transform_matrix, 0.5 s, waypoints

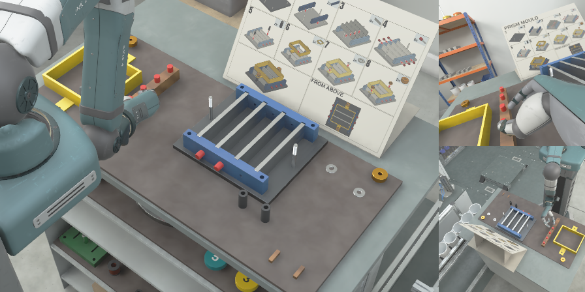R 453 186 74, 41 75 -52, 88 -47 0, 15, tips 16 26 125, 15 68 125, 7 43 74. Base. Camera -243 -623 1079, 52 42 -74, 63 -78 0
matrix: 0.242 0.882 0.406 0.453 0.457 -0.472 0.754 0.186 0.856 0.003 -0.517 0.074; gripper: 0.015; thumb: 0.016 0.026 0.125; index: 0.015 0.068 0.125; middle: 0.007 0.043 0.074
base: 0.000 0.000 0.000

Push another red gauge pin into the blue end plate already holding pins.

matrix: 0.237 0.887 0.397 0.455 0.457 -0.463 0.759 0.193 0.857 0.001 -0.515 0.061; index: 0.015 0.069 0.126; middle: 0.006 0.043 0.074
